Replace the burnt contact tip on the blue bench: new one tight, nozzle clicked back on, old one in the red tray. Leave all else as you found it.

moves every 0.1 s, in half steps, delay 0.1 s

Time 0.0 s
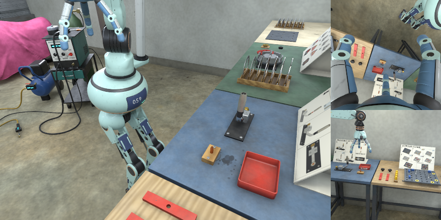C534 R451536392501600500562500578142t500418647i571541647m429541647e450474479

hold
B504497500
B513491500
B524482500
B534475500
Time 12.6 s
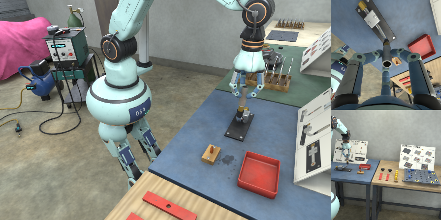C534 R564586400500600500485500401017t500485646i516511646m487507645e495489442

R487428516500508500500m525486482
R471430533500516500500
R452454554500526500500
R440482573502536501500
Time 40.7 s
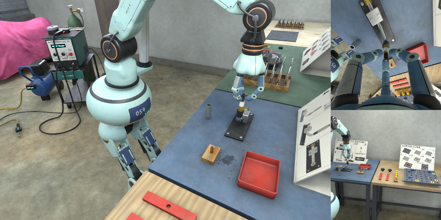C534 R565591400500600500484500401018t500483646i515508646m485508646e498491440

R500500500498620499500
R500500500498616499500
R500500500498592499500
R500500500500564500500
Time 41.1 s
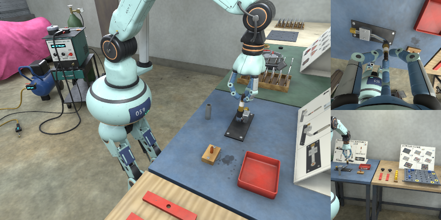C534 R565591400500600500414500448018t500483646i515508646m485508646e497491440

R500500500500534500500
R500500500
hold
hold
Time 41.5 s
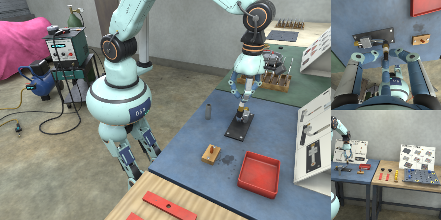C534 R565591400500600500405500468018t500483646i515508646m485508646e497491440

R500500500500496500500t500505500i496498500m504498500
R500500500500494500500
R500500500500490500500t500505500i496498500
R500500500500480500500t500505500i496498500m504498500
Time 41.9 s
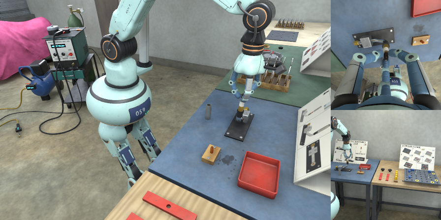C534 R565591400500600500406500465011t500487646i512507646m488507646e497491440

R500500500500444500500t500505500i496498500m504498500
R500500500500408500500t500499500i500501500m504498500
R500500500502388501500t500503498i496498498m504498498
R500500500502384501500t500507495i491494494m508495494
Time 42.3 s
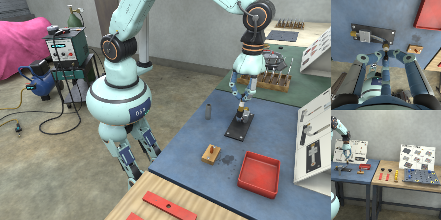C534 R565591400500600500435500424008t500488647i511507647m490506647e497491440

R500500500500386500500t500512494i486491491m513493491
R500500500500384500500
R500498500502386501500
R500498500502386501500
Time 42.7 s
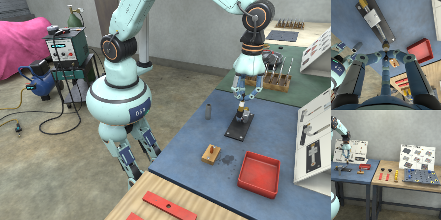C534 R565591400500600500526500403005t500490646i510506646m491506646e497491440

R502498501502386501500
R502498501500386500500
R502498501500386500500
R502498501502384501500
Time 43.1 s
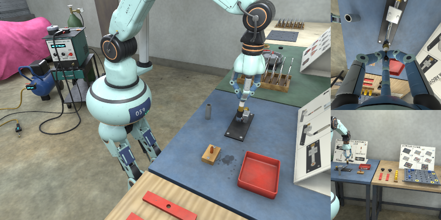C534 R565591400500600500584500446005t500490646i509506646m491505646e497491440

R502498501502384501500
R502498501500384500500
R502498501500384500500
R502498501502388501500
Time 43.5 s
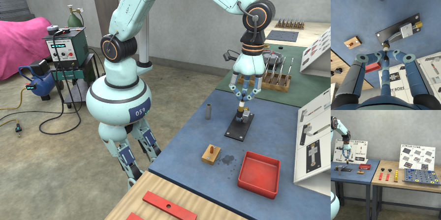C534 R565591400500600500595500530005t500490646i509505646m491505646e497491440

R502498501502386501500
R501498503500384500500
R501498503500386500500
R501498503500386500500
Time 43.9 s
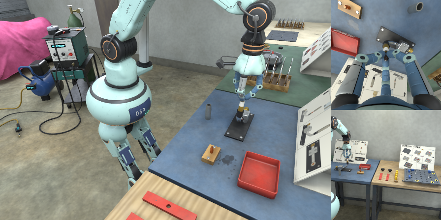C534 R565591400500600500529500596005t500490646i509505646m491505646e497491440

R501498503502386501500
R501498503502386501500
R501498503500386500500
R499498502500392500500
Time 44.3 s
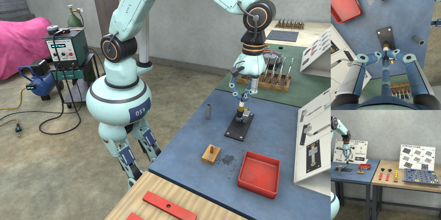C534 R565591400500600500447500585005t500490646i510505646m491505646e497491440

R499498502500434500500
R499498502500474500500
hold
hold
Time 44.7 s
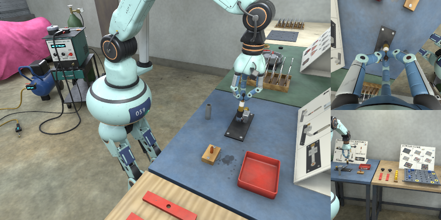C534 R565591400500600500424500565005t500490646i510505646m491505646e497491440

R499498502500504500500t500508496i491494495m509494495
R499498502500508500500t500503499i497498499m503498499
R499498502500514500500t500499500i501501500m499501500
R500500500500524500500t500497500i502502500m497502500
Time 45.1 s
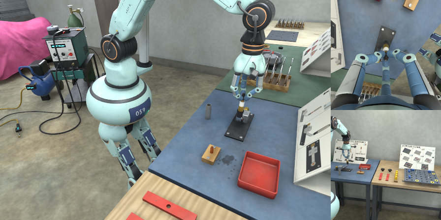C534 R565591400500600500428501570007t500489647i511505647m491506646e497491441

R500500500500562500500t500496499i503503499m496502499
R500500500500600500500
R500500500500614500500t500497500i502501500m498501500
R500500500500618500500i501501501m498501501
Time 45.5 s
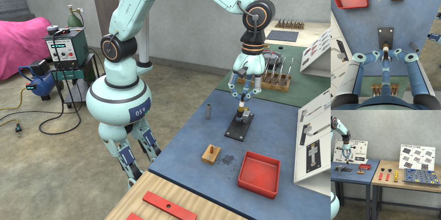C534 R565591400500600500472500596014t500485646i513508646m487507645e497491440

R500500500500620500500i501501501
R500500500498622499500
R500500500498620499500t500499500
R500500500500618500500
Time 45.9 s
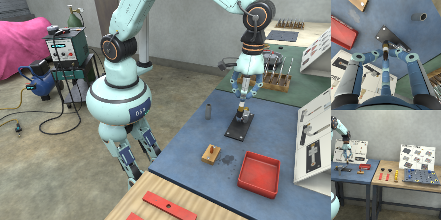C534 R565591400500600500567500574017t500484646i514508647m486508646e497491441

R500500500500618500500
R500500500500618500500
R500500500500620500500
R500500500498618499500
